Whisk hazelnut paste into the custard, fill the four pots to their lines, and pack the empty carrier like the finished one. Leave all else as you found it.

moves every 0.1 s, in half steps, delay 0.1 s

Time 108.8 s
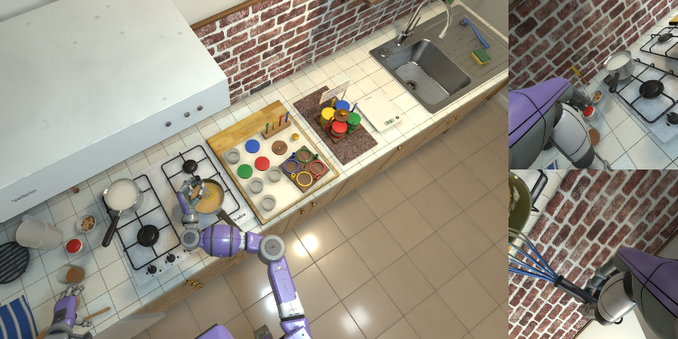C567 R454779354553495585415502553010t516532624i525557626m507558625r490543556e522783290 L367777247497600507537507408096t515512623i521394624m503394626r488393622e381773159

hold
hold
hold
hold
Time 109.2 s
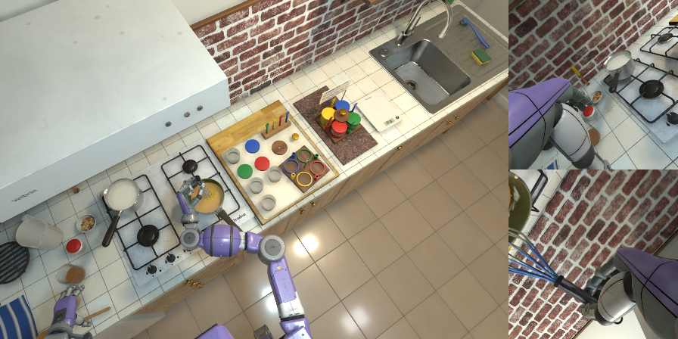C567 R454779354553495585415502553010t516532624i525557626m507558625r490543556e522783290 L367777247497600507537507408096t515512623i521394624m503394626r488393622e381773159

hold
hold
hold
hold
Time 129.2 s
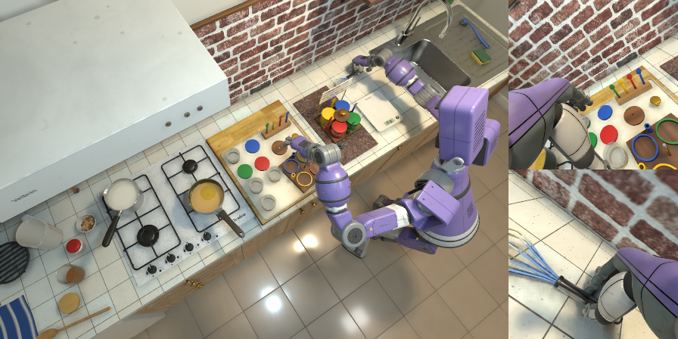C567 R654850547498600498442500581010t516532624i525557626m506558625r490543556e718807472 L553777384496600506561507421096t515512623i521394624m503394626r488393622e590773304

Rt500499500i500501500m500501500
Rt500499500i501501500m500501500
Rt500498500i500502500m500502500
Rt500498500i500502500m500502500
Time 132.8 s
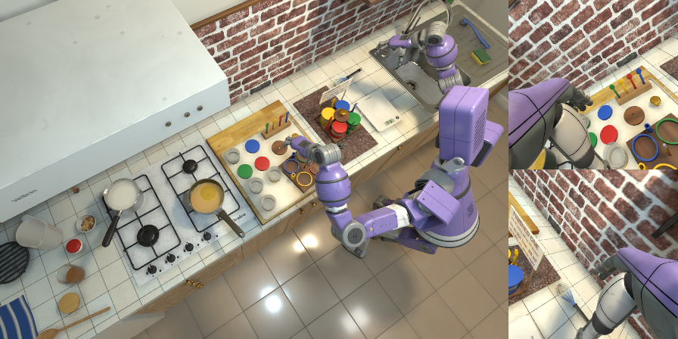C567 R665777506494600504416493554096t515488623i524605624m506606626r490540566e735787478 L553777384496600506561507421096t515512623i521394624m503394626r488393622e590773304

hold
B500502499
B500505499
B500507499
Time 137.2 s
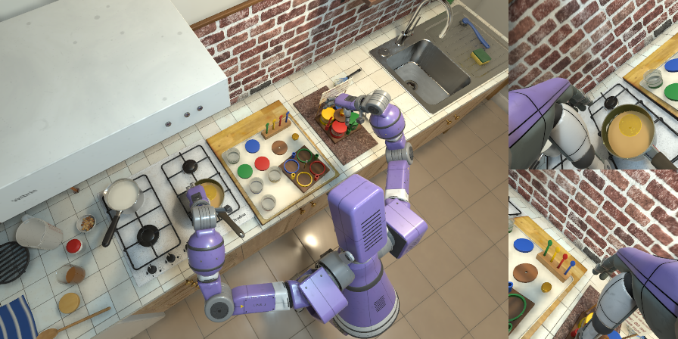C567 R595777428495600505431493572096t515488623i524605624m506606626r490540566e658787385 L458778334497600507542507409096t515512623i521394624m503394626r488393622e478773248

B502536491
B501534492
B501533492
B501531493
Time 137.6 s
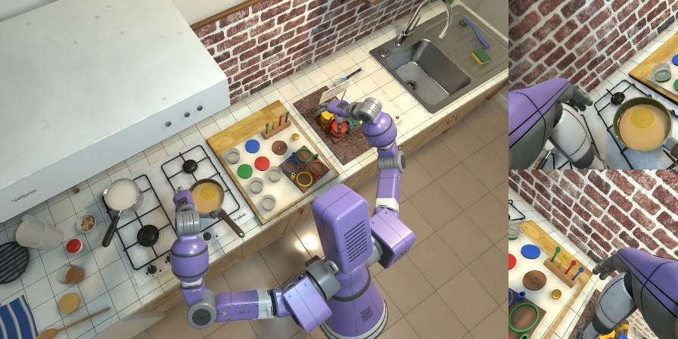C567 R586777420495600505432493573096t515488623i524605624m506606626r490540566e648786376 L447778330497600507539507408096t515512623i521394624m503394626r488393622e464773243

B502530493
B502529493
B501527493
B501526494
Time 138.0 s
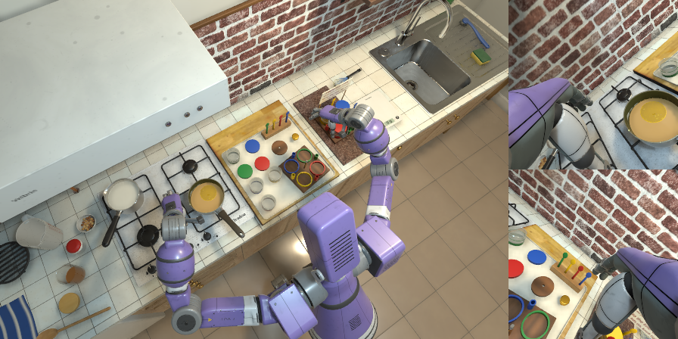C567 R579777414495600505434493575096t515488623i524605624m506606626r490540566e640786369 L438778327497600507537507408096t515512623i521394624m503394626r488393622e453773240

B501524494
B501522495
B501521495
B501519496
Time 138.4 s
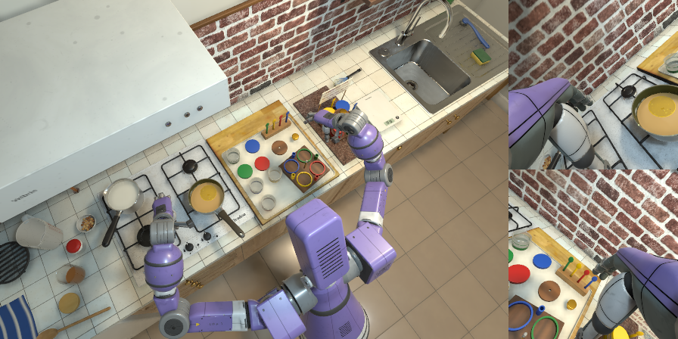C567 R573777409495600505435493576096t515488623i524605624m506606626r490540566e633786363 L430778325497600507536507407096t515512623i521394624m503394626r488393622e444773237

B501517496
B500515496
B500513496
B500511497
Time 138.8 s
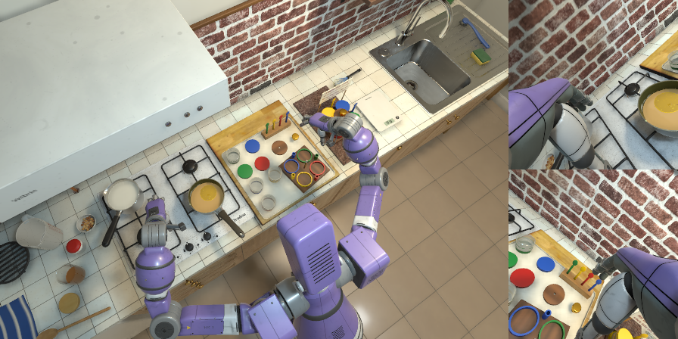C567 R568777406495600505436493577096t515488623i524605624m506606626r490540566e627786358 L425778323498600507535507406096t515512623i521394624m503394626r488393622e437773235

B501509498
B501507499
B500504499
B500502499
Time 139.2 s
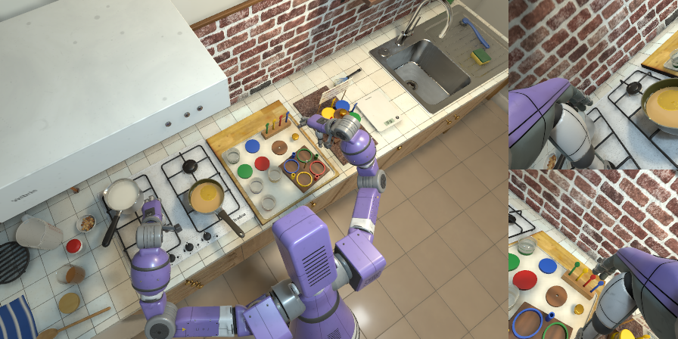C567 R566777404495600505437493577096t515488623i524605624m506606626r490540566e625786356 L422778322498600507534507406096t515512623i521394624m503394626r488393622e433773234

hold
hold
hold
hold
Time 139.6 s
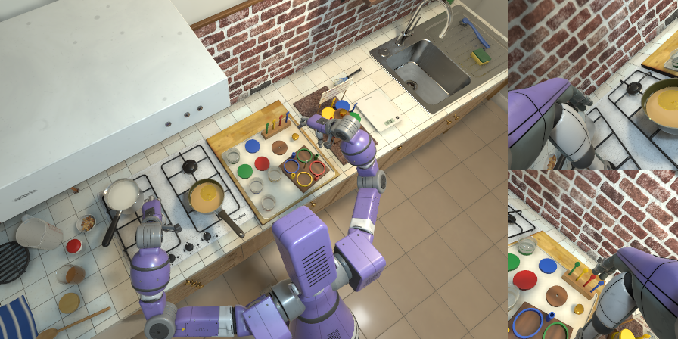C567 R566777404495600505437493577096t515488623i524605624m506606626r490540566e624786356 L422777322498600507534507406096t515512623i521394624m503394626r488393622e433773234

hold
hold
hold
hold
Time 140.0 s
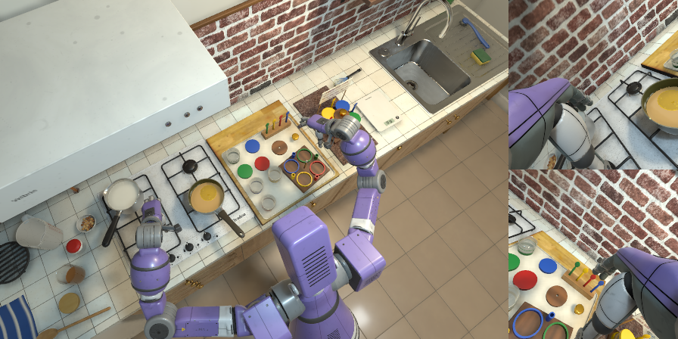C567 R566777404495600505437493577096t515488623i524605624m506606626r490540566e624786356 L422777322498600507534507406096t515512623i521394624m503394626r488393622e433773234

hold
hold
hold
hold
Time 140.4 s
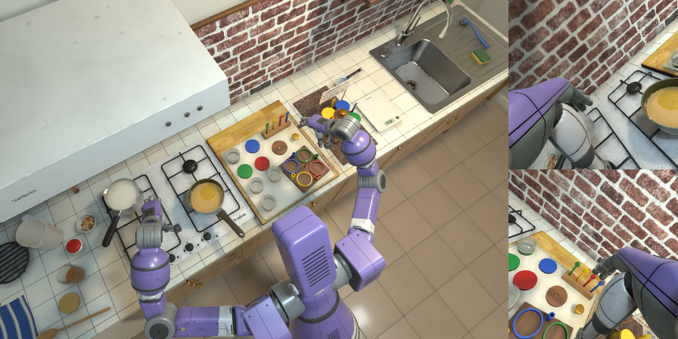C567 R566777404495600505437493577096t515488623i524605624m506606626r490540566e624786356 L422777322498600507534507406096t515512623i521394624m503394626r488393622e433773234

hold
hold
hold
hold
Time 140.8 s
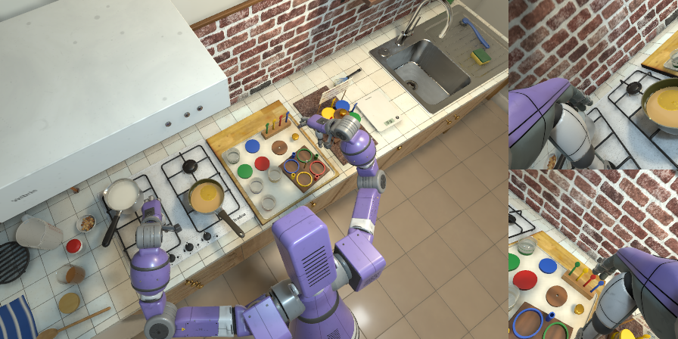C567 R566777404495600505437493577096t515488623i524605624m506606626r490540566e624786356 L422777322498600507534507406096t515512623i521394624m503394626r488393622e433773234

hold
hold
hold
hold
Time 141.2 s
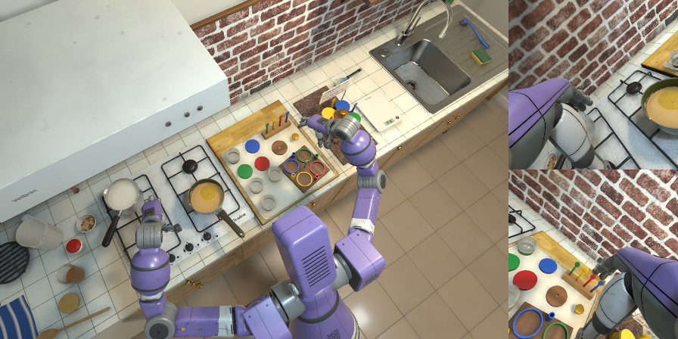C567 R566777404495600505437493577096t515488623i524605624m506606626r490540566e624786356 L422777322498600507534507406096t515512623i521394624m503394626r488393622e433773234

hold
hold
hold
hold
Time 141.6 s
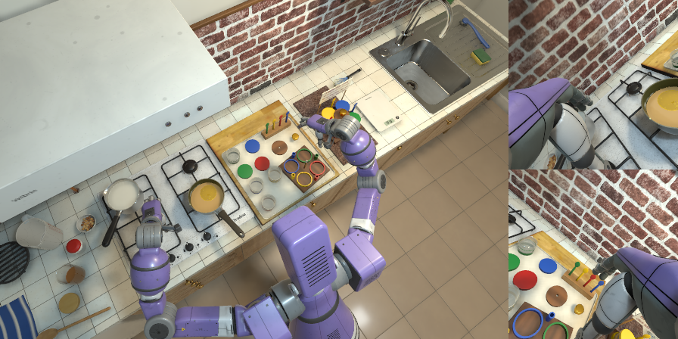C567 R566777404495600505437493577096t515488623i524605624m506606626r490540566e624786356 L422777322498600507534507406096t515512623i521394624m503394626r488393622e433773234

hold
hold
hold
hold
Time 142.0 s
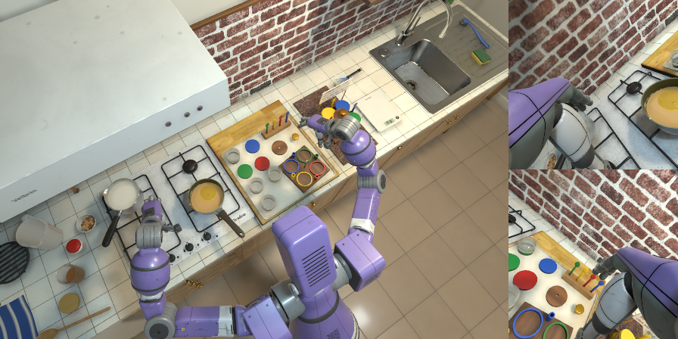C567 R566777404495600505437493577096t515488623i524605624m506606626r490540566e624786356 L422777322498600507534507406096t515512623i521394624m503394626r488393622e433773234

hold
hold
hold
hold
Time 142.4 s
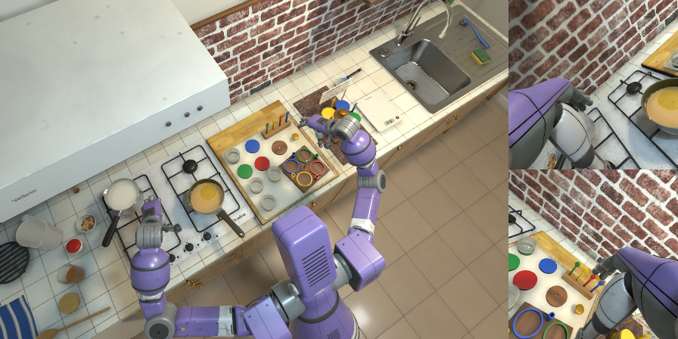C567 R566777404495600505437493577096t515488623i524605624m506606626r490540566e624786356 L422777322498600507534507406096t515512623i521394624m503394626r488393622e433773234

hold
hold
R479512502t500510501i500491501m500495499
R455526503499498499500m500489499
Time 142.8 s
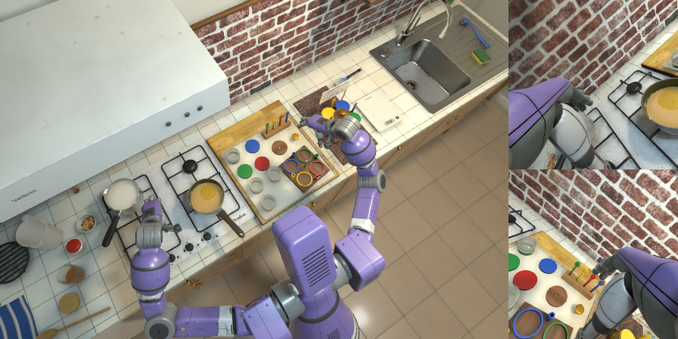C567 R566777404495600505437493577096t515488623i524605624m506606626r490540566e624786356 L422777322498600507534507406096t515512623i521394624m503394626r488393622e433773234

R431540505m500489500
R417546508499498499500t500504500i500496500m500494500
R411550508499498499500t500505501
R408552508499496499500t500502500
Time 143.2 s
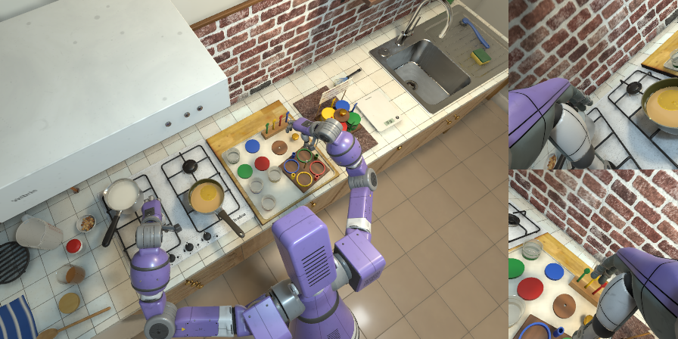C567 R551786405497600504435495576082t515498624i524595625m506595625r490540566e617790358 L422777322498600507534507406096t515512623i521394624m503394626r488393622e433773234

R407552507
R407550507500498500500t500499500
R408550508499496499500
R411550508
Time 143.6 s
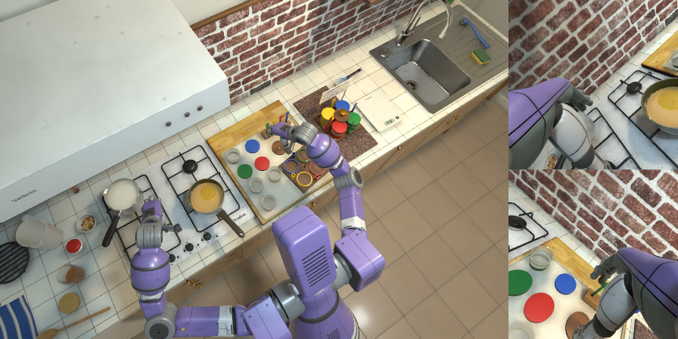C567 R532797407498600503434496575080t515500624i524594625m506595625r490540566e604794360 L422777322497600507534507406096t515512623i521394624m503394626r488393622e433773234

R407552507500498500500
R407552507500498500500
R408550508499496499500
R408552508
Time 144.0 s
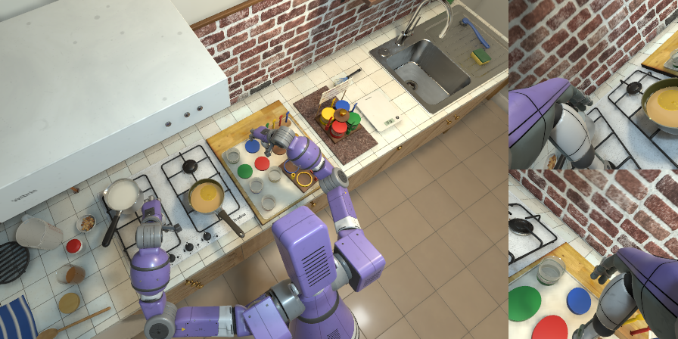C567 R513807409499600501432498574080t515499624i524594625m506595625r490540566e589796360 L422777322497600507534507406096t515512623i521394624m503394626r488393622e433773234

R408552508500498500500
R408552508500498500500
R411550508500496500500
R418552507
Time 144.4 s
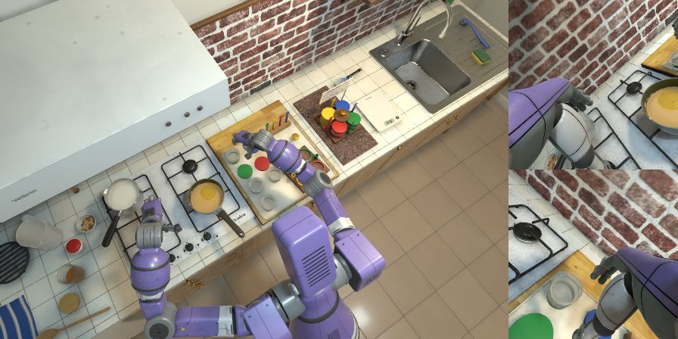C567 R493818410500600500431500572080t515499624i524594625m506595625r490540566e573796357 L422777322497600507534507406096t515512623i521394624m503394626r488393622e433773234

R442554505500498500500
R473546505
R492528503
hold
